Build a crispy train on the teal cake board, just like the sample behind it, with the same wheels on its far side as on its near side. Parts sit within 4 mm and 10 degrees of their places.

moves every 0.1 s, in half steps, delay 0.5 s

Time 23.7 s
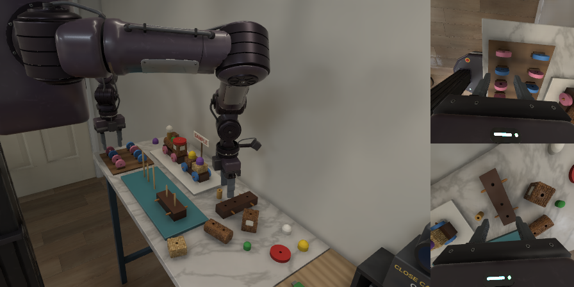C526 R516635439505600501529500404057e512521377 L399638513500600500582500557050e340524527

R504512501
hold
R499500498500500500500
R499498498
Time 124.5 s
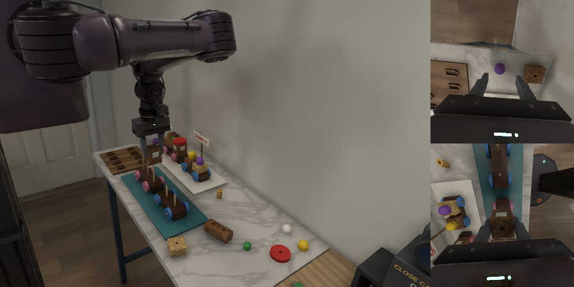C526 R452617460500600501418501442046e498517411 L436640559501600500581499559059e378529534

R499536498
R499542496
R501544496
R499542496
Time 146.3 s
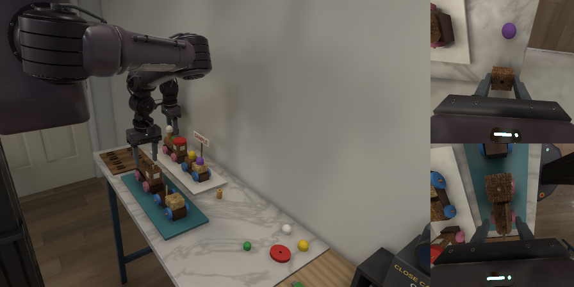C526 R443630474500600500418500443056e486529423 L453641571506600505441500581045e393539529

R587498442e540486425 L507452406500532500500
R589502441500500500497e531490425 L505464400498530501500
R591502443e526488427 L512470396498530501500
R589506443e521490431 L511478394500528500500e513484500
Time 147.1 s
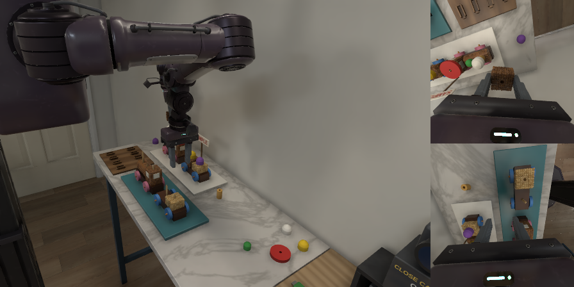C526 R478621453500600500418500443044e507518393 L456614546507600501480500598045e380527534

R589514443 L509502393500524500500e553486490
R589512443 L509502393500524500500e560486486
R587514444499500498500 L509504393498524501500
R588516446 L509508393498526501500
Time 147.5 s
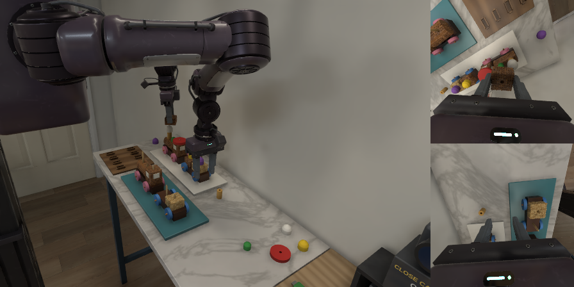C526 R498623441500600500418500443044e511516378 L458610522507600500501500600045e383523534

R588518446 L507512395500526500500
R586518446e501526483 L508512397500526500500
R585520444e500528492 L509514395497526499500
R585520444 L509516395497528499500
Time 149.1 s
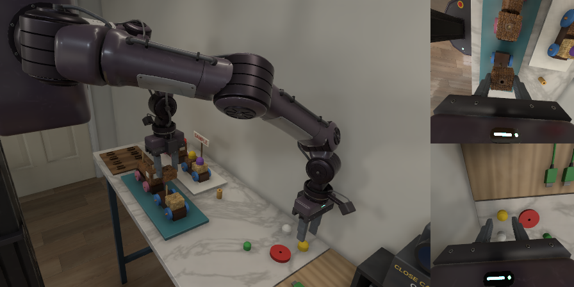C526 R568642399499600500419500442041e511532368 L467623440504600494578501563045e432529505

hold
hold
R494496502 L497498503
R492496502
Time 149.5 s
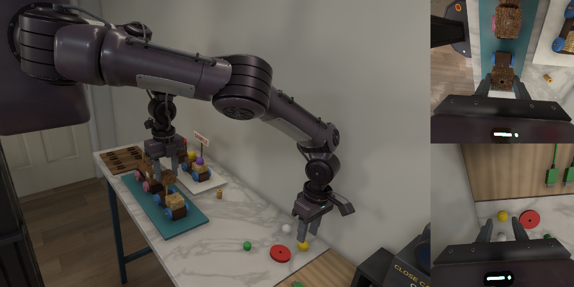C526 R568643399500600500419500442041e511533368 L467625439504600494581500558045e432530504

L497500503
hold
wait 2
L494508502
L492516502500502500500
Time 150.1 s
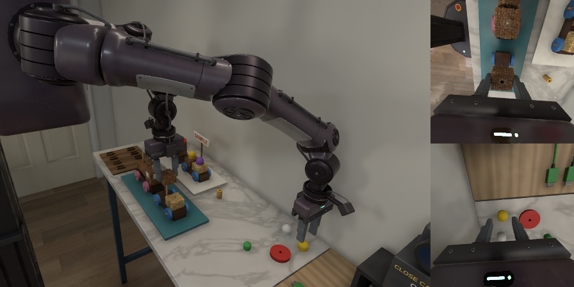C526 R568643399500600500419500442041e511532368 L467625439504600494581500558045e432530505

L493520504
L497518503
L498524501
L497530499
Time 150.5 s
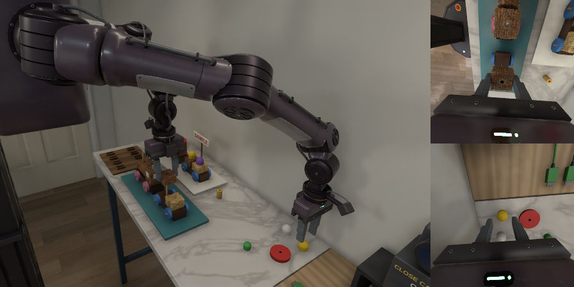C526 R568643399500600500419500442041e511532367 L467625440504600494581500558045e432530505

L496536501
L496536501
L496528499
L498518501
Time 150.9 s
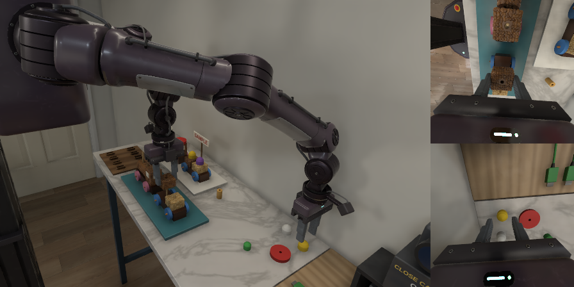C526 R568643399500600500419500442041e511532367 L466630440504600494582500558045e432532505

hold
hold
hold
R496508499500500500497 L498500501500500500514
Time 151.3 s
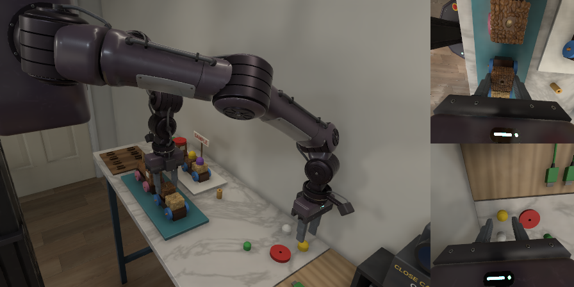C526 R568643399500600500419500442041e511532367 L466638440504600494582501558045e432537503

R494520500500502500500
R494528500
R496532501
R496530499500500500497 L496498501
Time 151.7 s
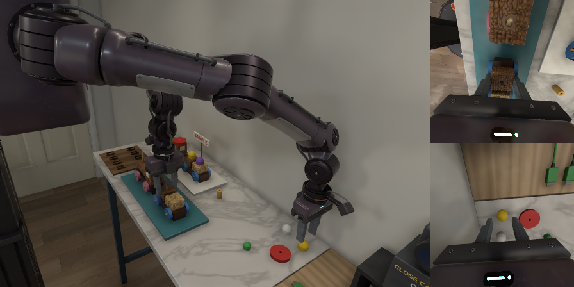C526 R568643399500600500419500442041e511532367 L466640440504600494582500558045e431538503

R494522500
R496510499499500498497
hold
R494496500500500500497
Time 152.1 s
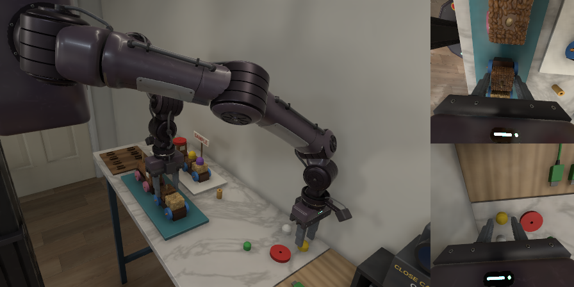C526 R568648399500600500418500442038e511536370 L466640440504600494582501558059e432538503

hold
R496498499500500500497
hold
hold
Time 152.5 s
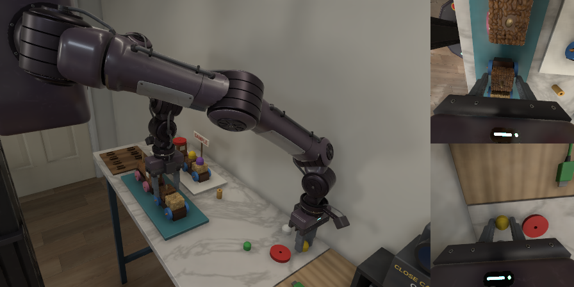C526 R568652399500600500418500442032e509540373 L466640440504600494582501558059e431538503

R494498500500500500496
R494498500500500500509
hold
hold
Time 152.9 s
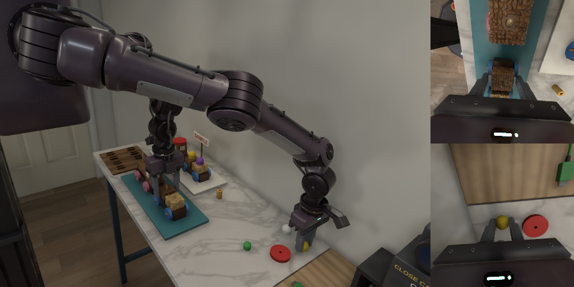C526 R568652399500600500418500442028e509540373 L466640440504600494582501558059e431538503

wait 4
R495484497 L498486501
R495468497499500498500 L498472501502500499500
R497450499 L495460506502504499500e504472505
R490440501500498500500 L491452513500508500497e498466513
R471446509500496500500 L485452540500510500500e480462536
R449458518500492500500 L478454570503514501500
R425466529500492500500 L473458588503514501500
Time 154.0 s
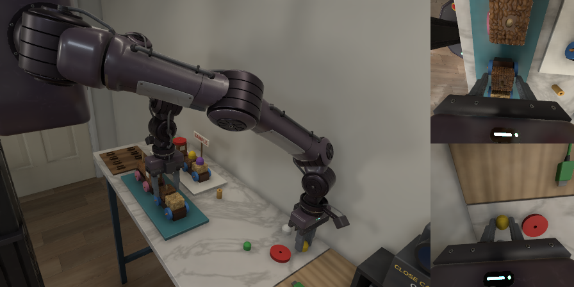C526 R567652399499600500418500442028e509539373 L466639440504600494582501558059e431538503

R409470537500492500500 L473464594501512502497
R403472538500492500500 L471468597501510502500
R400476537501494502500 L472470599503510501497e432464550
R401478539501494502500e501496497 L470474599503510501500e428466543
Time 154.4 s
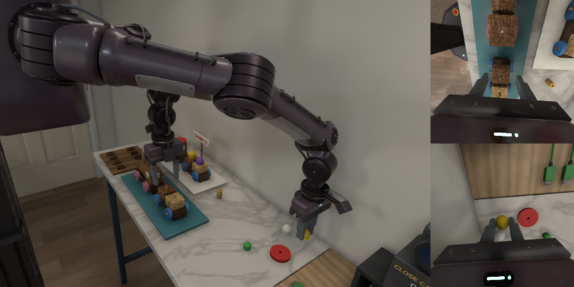C526 R565641400501600500419500441028e511530364 L465629444504600495585500553059e430530507

R401480539e502490506 L470478599503510501497e428470537
R399480539500496500500 L471480601502508499500
R401482539500494500500 L471482601500508500497
R401484539500494500500 L471486601501508502500
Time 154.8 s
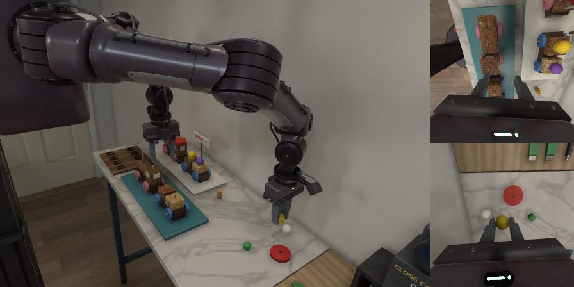C526 R547634407501600500423501436028e511525354 L459621465502600495589500545053e416522521

R400484541501494502500 L471490601503508501497
R401486539499494503500 L470492599503508501500
R401488539500496500500e504502555 L471494601502508499500e451490505
R400488537500496500500 L472500601502508499500
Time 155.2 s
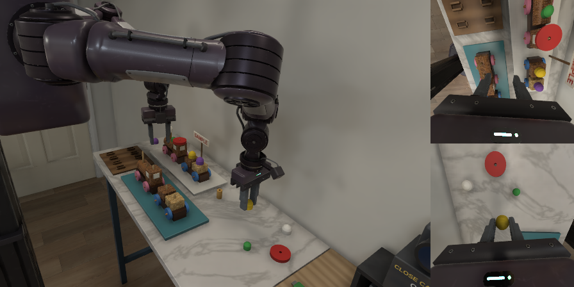C526 R526630416501600500425501434028e511522353 L453616487502600497592500538047e399516530

R399490538500494500500 L472504601502510499500
R399492538500492500500 L470512599503510501500
R403494538501492502500 L472518599503510501500
R414500533501492502500 L474530594503510501500
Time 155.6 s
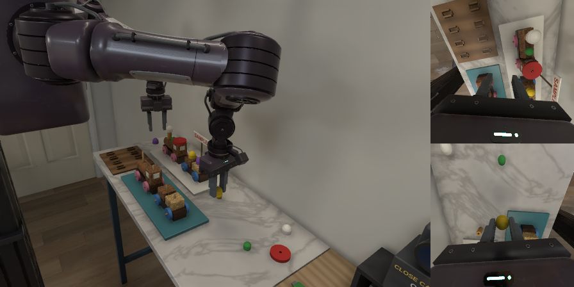C526 R504626425500600500428500430028e512523359 L447613509501600497595500532041e383514534

R427508527500492500500e484516570 L475540587504510499500
R455514516500494500500e488510548 L477554576504512499500
R480518504500496500500 L482566562503512501500e528536502
R495512497 L490574541503512501500e535542498
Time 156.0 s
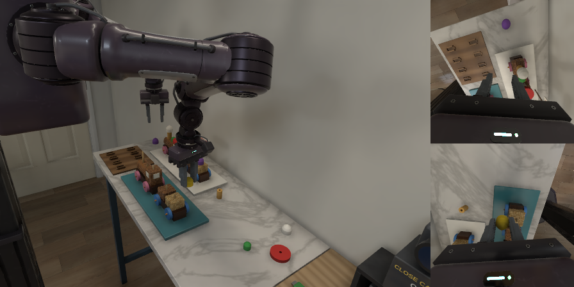C526 R482624433501600500432501427028e512525373 L441615532500600498597500526041e373513534

L494572521504510499500e535534500
L496554508504506499500e529526497
L498534501
L499516498
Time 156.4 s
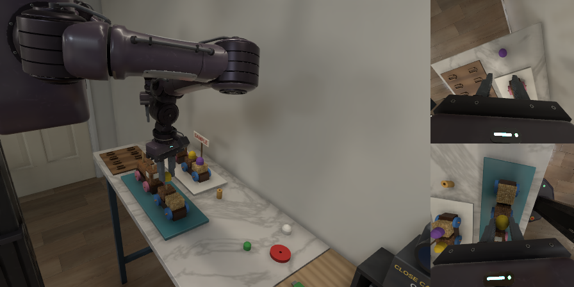C526 R466626440501600500436500423028e509528387 L435624552500600499598500517041e373517534

hold
hold
hold
hold
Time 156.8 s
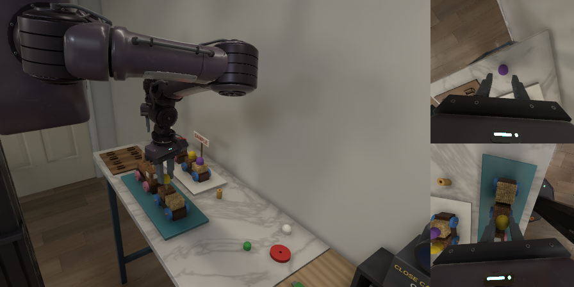C526 R466628440500600500436500423028e509529388 L433640559499600500599501510041e379524534

hold
R503500497 L500496494
L502496493
R501500496
hold
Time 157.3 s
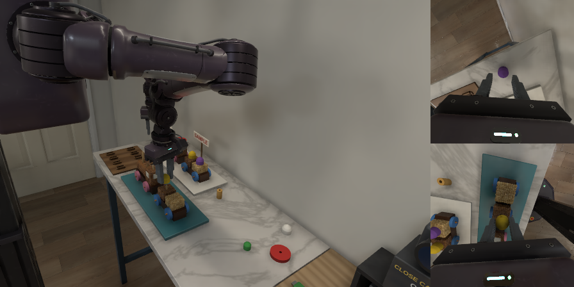C526 R465628440501600500436500423028e509529388 L433642559500600501599500510041e380525534

hold
R499506498
R502514499501500502500
R501516497
R499514498
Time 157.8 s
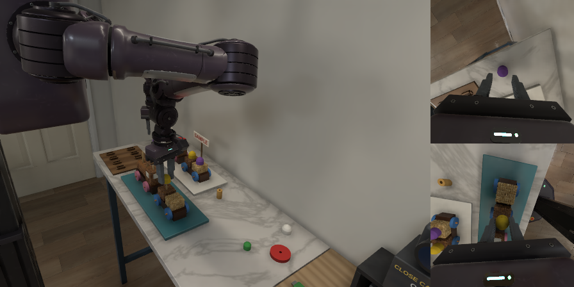C526 R466628439501600500436500423028e509529388 L434642559500600501599500510041e380525534

R499514498
R499514498
R499512496
R499510496
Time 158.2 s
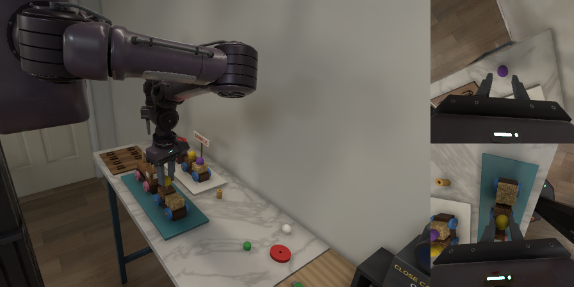C526 R466630440500600500436500423028e509530387 L433642559500600501599500510041e380525534

R499506498
R499502498
hold
hold
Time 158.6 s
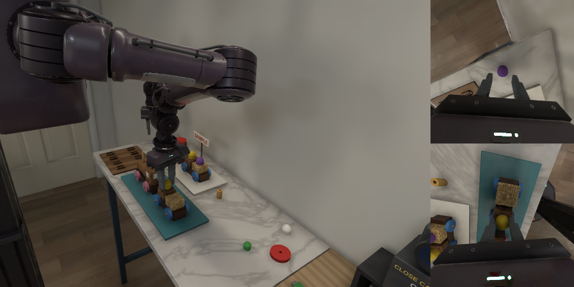C526 R466633440500600500436500423028e508532388 L433642559500600501599500510041e380525534

R499500498500500500514
hold
hold
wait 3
R499492496
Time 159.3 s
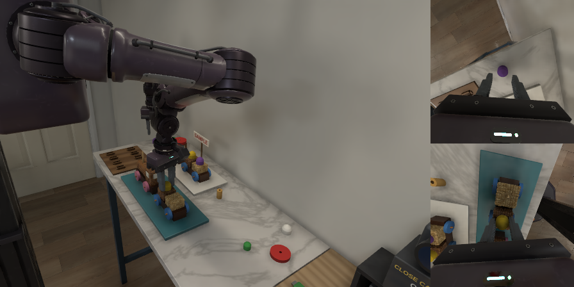C526 R466634440500600500436500423028e508533388 L433642559500600501599500510041e380525534

R499480496
R499464498
R499448498
R508450500500500500497
R526470504
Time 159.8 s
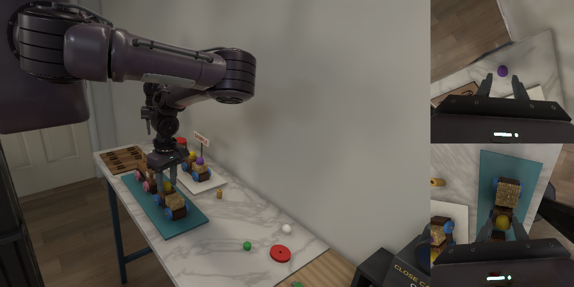C526 R466634440500600500436500423042e508533388 L434642559500600501599500510041e380525534

R550492514
R572510524
R586522528500500500497e501496497
R590528527e499500504
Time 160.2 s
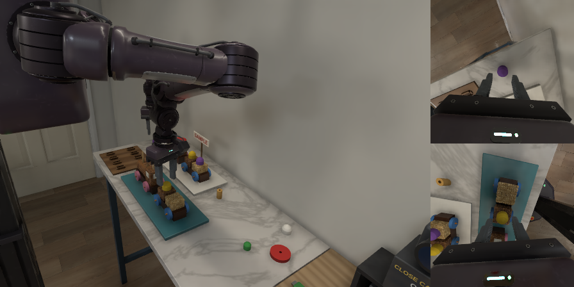C526 R466627440500600500436500423042e509529387 L434642559500600501599500510041e380525534

R590532529502500499497e497504511
R590536529e494514521
R585538526500500500497e491520524
R574542521e488522529
